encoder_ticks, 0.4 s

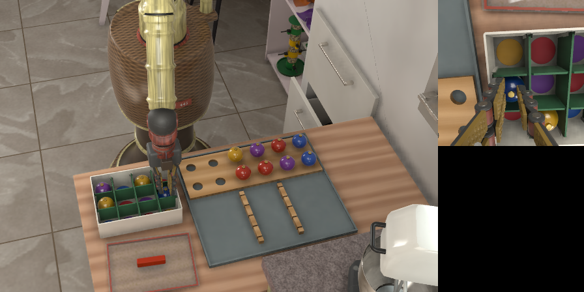R joints 22 34 17 98 0 31 -11, 567 -216 73, 0 0 -100, -20 -98 0, 18. Torso joints 202. Base. Camera 1717 -641 1557, -61 32 -73, 43 90 3
2299,2434,2245,3159,2049,2399,1925,18,202,0,0,2048

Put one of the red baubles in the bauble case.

2298,2420,2241,3165,2050,2412,1926,19,202,0,0,2048
